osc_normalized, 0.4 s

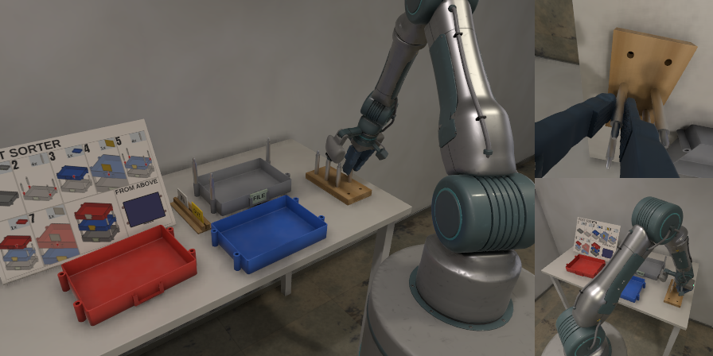R 625 -96 850, 38 7 -92, -17 98 0, 13. Camera -382 499 1465, 83 -27 -49, -31 -95 0

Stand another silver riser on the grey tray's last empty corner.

[0.074, 0.030, 0.336, 0.000, 0.000, 0.000, 1.00]
